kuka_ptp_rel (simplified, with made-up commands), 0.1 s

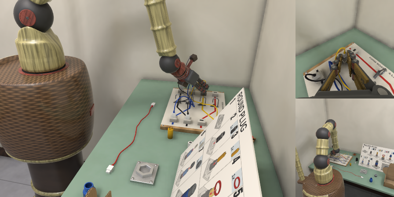R joints -5 29 47 88 134 41 13, 677 188 54, 59 52 -61, 67 -74 2, 17. Torso joints 254. Camera 468 -887 531, -4 89 -45, 100 4 0

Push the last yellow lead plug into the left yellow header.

PTP_REL {A1 -0.36, A2 -0.63, A3 0.49, A4 0.31, A5 1.75, A6 -0.07, A7 -0.68}
GRIP(0.0)
